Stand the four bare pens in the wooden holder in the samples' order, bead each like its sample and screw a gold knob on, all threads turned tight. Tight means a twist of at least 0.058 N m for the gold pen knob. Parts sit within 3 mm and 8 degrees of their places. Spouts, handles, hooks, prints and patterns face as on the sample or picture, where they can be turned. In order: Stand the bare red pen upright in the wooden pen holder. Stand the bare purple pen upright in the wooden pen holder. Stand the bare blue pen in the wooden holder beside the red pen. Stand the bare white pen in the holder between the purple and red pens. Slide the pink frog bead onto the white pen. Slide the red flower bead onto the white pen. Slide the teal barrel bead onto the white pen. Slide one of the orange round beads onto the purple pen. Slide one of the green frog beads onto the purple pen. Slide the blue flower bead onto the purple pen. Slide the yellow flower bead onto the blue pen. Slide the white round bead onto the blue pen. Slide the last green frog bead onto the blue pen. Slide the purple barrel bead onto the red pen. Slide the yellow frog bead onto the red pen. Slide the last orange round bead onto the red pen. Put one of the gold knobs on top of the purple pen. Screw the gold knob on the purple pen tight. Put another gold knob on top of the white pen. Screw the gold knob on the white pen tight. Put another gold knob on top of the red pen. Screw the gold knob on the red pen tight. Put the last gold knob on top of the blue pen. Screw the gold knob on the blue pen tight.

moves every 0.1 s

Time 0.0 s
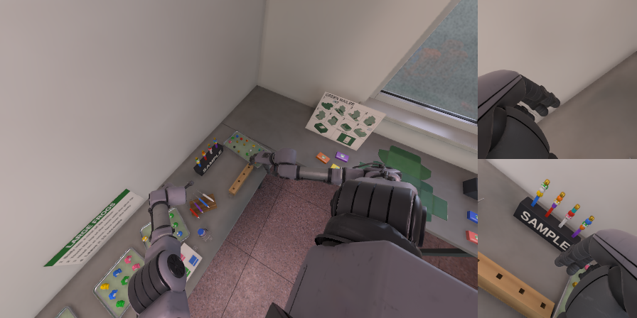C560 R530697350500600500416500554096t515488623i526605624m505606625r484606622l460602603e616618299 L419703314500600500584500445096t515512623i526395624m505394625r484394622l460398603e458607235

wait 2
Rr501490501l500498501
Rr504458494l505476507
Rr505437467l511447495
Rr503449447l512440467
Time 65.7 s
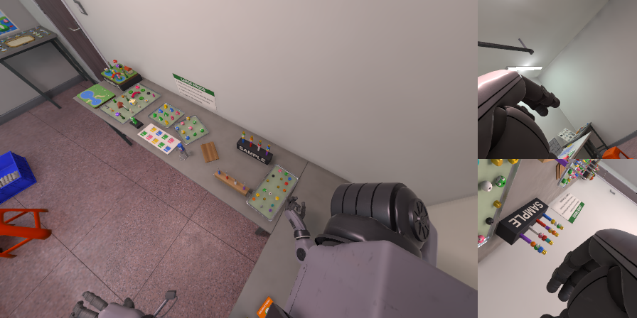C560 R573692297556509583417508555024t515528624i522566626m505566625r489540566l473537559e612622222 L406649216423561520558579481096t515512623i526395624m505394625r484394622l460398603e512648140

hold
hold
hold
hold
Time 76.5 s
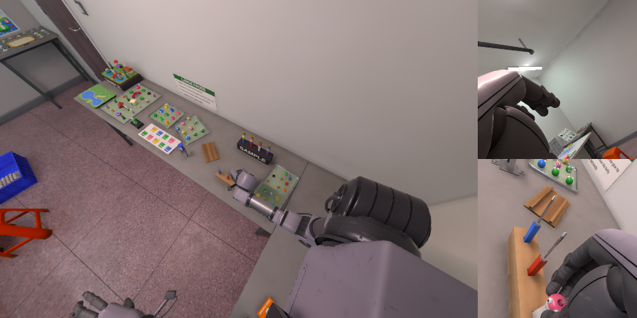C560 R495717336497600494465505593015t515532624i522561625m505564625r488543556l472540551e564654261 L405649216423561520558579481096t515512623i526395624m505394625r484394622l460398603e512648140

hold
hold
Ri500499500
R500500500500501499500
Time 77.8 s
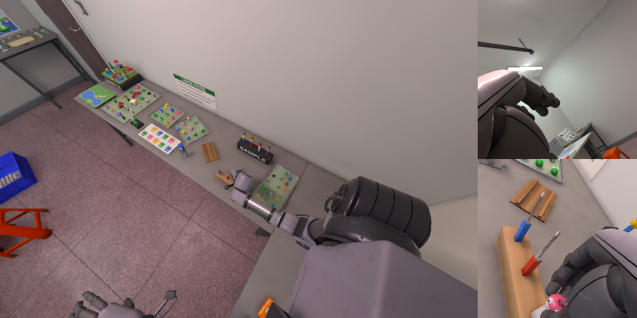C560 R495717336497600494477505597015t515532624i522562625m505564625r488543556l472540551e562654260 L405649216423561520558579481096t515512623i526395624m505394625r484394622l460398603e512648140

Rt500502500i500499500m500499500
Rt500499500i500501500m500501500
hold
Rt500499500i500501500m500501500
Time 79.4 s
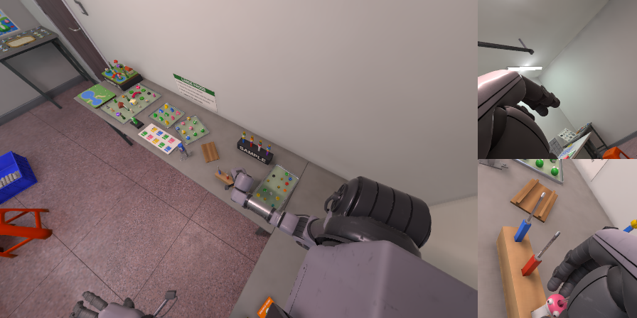C560 R495717336497600495476504597028t515526624i522568625m505569625r489540565l473538559e562654260 L405649216423561520558579481096t515512623i526395624m505394625r484394622l460398603e512648140

R501500498505487497500
R501500499505483498500
R501500500502481499500
R501500501500474500500
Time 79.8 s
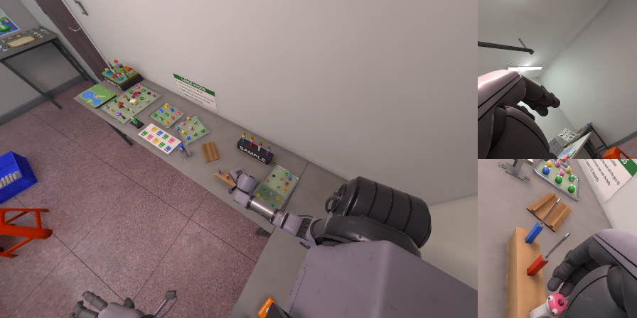C560 R496717336500600500456500590028t515526624i522568625m505569625r489540566l473538559e565654259 L405649216423561520558579481096t515512623i526395624m505394625r484394622l460398603e512648140

R502499501500469500500
R502499501500472501500
R501499501500478501500
R500500501500487500500
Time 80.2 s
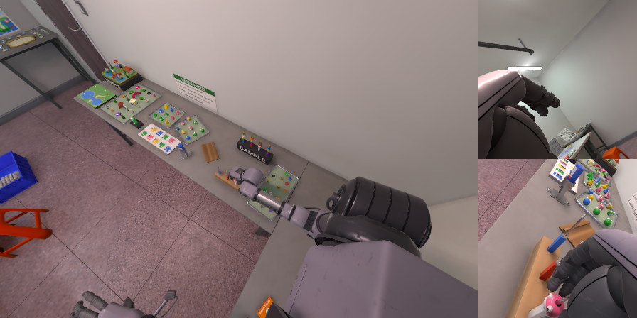C560 R496717336500600500425500566028t515526624i522568625m505569625r489540566l473538559e573652266 L405649216423561520558579481096t515512623i526395624m505394625r484394622l460398603e512648140

hold
hold
Rt500501500i500499500m500498500
Rt500504500i500496500m500495500
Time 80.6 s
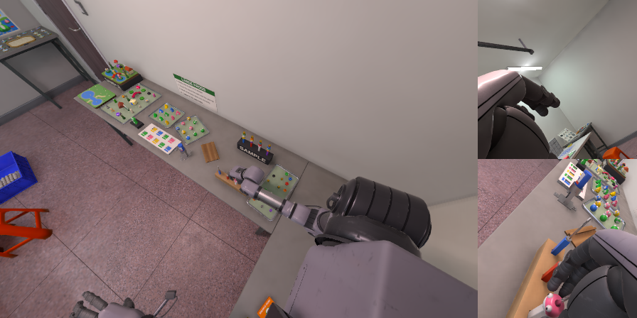C560 R496717336500600500422500563027t515526624i522568625m505568625r489540566l473538559e573652267 L405649216423561520558579481096t515512623i526395624m505394625r484394622l460398603e512648140

hold
Rt500504500i500496500m500495500
Rt500504500i500496500m500495500
Ri500496500m500499500
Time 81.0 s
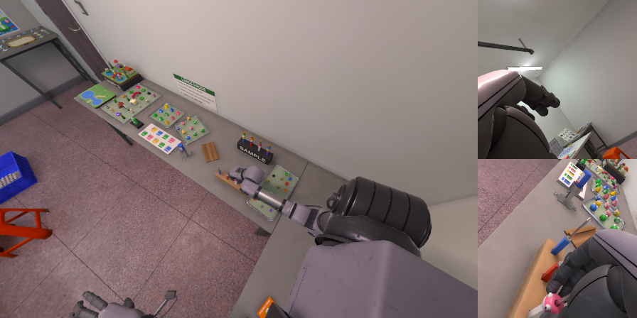C560 R496717336500600500422500563019t515530624i522563625m505563626r489540566l473538559e573652267 L405649216423561520558579481096t515512623i526395624m505394625r484394622l460398603e512648140

Rt500499500i500496500
Rt500503499i500499500m500497499
Rt500508498i500498499m500494498r500500498l500500499
Rm500495498r500500497l500500497
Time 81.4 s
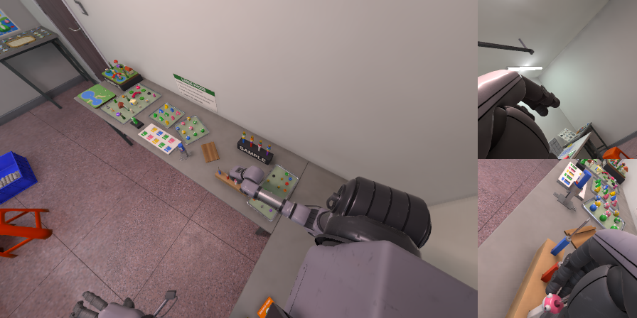C560 R496717336500600500422500563017t515530624i522562625m505562626r489540566l473538559e573652267 L405649216423561520558579481096t515512623i526395624m505394625r484394622l460398603e512648140

R500500500500501500500
R500500500500505500500t501508498i500497499m500495498r500500497
R499500501500509500500r500500497l500500498
R499500501500507500500l500500498
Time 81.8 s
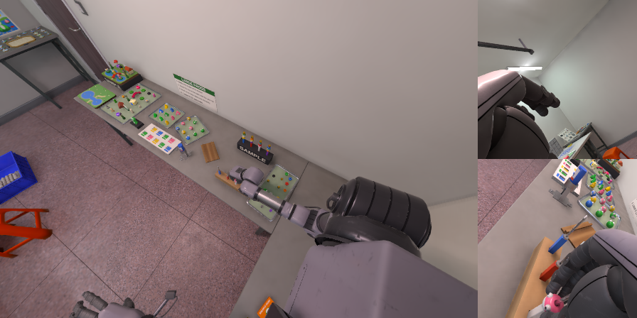C560 R496717336500600500427500568016t515531624i522562625m505562625r489540562l473538556e572652266 L405649216423561520558579481096t515512623i526395624m505394625r484394622l460398603e512648140

R499500501500503500500r500500497l500500498
R500500500l500501498
hold
Rr500501498l500501498
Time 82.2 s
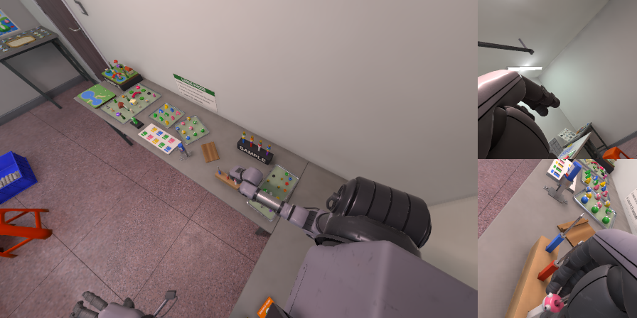C560 R496717336500600500429500570016t515531624i522562625m505562625r489540559l473539553e571652265 L405649216423561520558579481096t515512623i526395624m505394625r484394622l460398603e512648140

R500500500500498500500
R500500500500497500500t500506499m500496499
Rt500502500i500499500m500499500r500499501l500500501
R500500500500499500500t500499500i500501500m500501500
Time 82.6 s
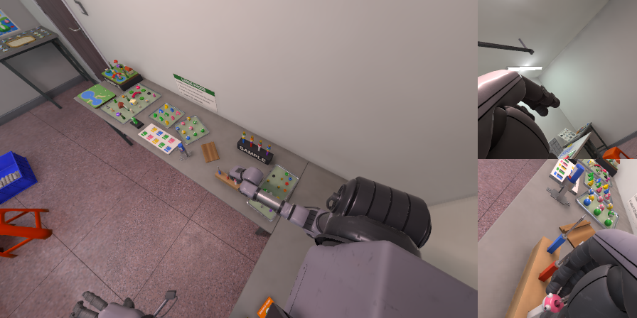C560 R496717336500600500427500568017t515530625i522562625m505562626r488541557l473539552e572652266 L405649216423561520558579481096t515512623i526395624m505394625r484394622l460398603e512648140

hold
Rt500499500i500501500m500501500
Ri500501500m500501500
Rt500497500i500503500m500503500
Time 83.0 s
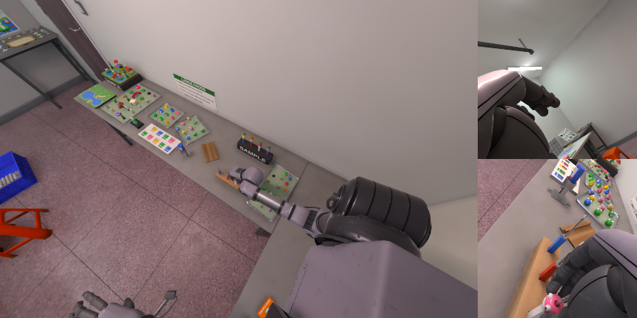C560 R496717336500600500426500568020t515528625i522563625m505564626r489540558l473539553e572652266 L405649216423561520558579481096t515512623i526395624m505394625r484394622l460398603e512648140

Rt500496500i500505500m500505500r500500502l500499502
Rr500500505l500499504
Ri500503500r500500505l500499505
Rr500500505
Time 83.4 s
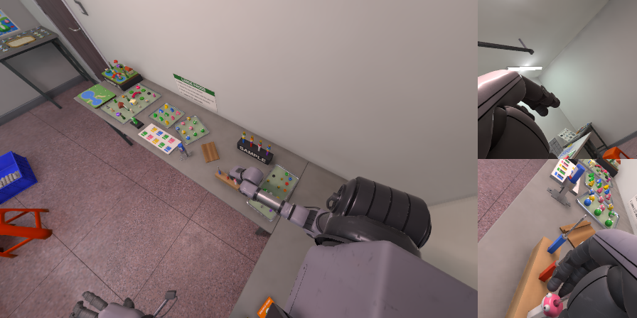C560 R496717336500600500426500568028t515525625i522568625m505569626r489540563l473538557e572652266 L405649216423561520558579481096t515512623i526395624m505394625r484394622l460398603e512648140

Rl500500502
R500499500l500500501
R500495500r500500501l500500501
R501489500
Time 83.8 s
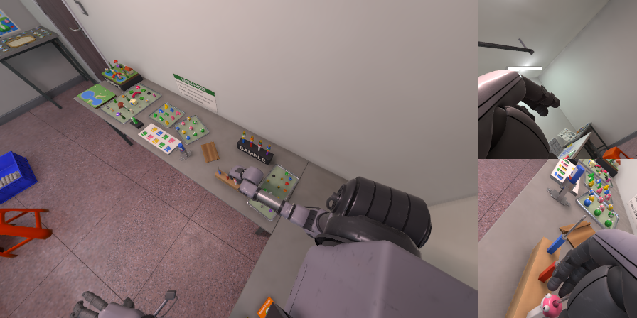C560 R496716336500600500426500568029t515525625i522569625m505569626r489540566l473538559e572652266 L405649216423561520558579481096t515512623i526395624m505394625r484394622l460398603e512648140

R502478500500499500500
R506468501500498500500
R516464502500494500500
R527469502500491500500
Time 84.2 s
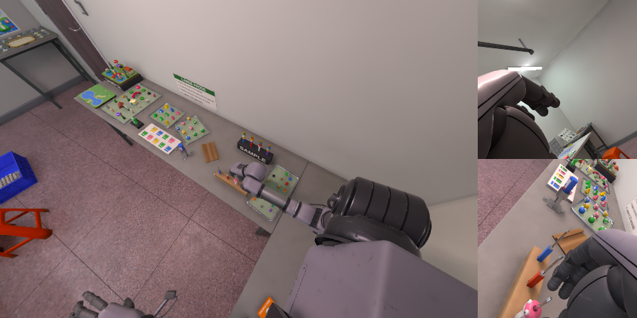C560 R499704337500600501424500565029t515525625i522569625m505569626r489540566l473538559e579650269 L405649216423561520558579481096t515512623i526395624m505394625r484394622l460398603e512648140

R538482501499488500500
R546496502499486500500
R550507503500485500500
R551514503500486500500
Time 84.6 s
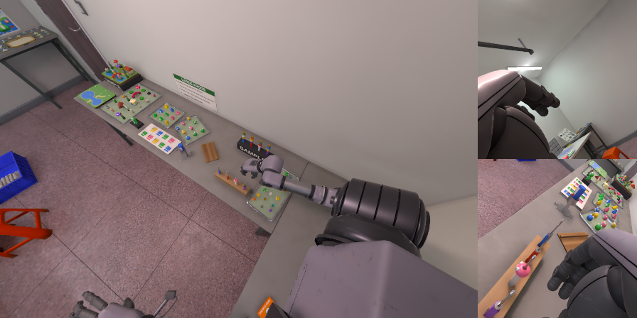C560 R517701337500600501413500549029t515525625i522569625m505569626r489540566l473538559e604636282 L405649216423561520558579481096t515512623i526395624m505394625r484394622l460398603e512648140

R550519502499486500500
R550521502499486500500
R549521503500486500500
R549522502500486500500
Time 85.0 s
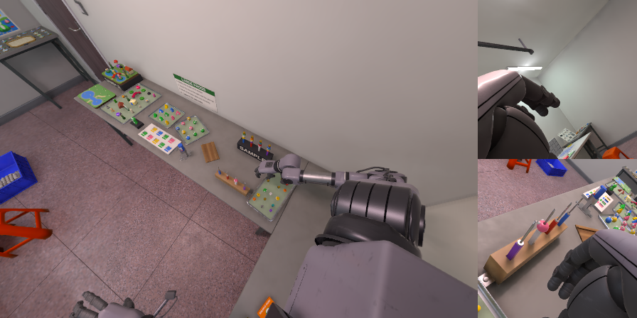C560 R537709338500600500405500530029t515525625i522569625m505569626r489540566l473538559e618618292 L405649216423561520558579481096t515512623i526395624m505394625r484394622l460398603e512648140

R545520502500487500500
R540518502499488500500
R538517502499489500500
R537516502500489500500
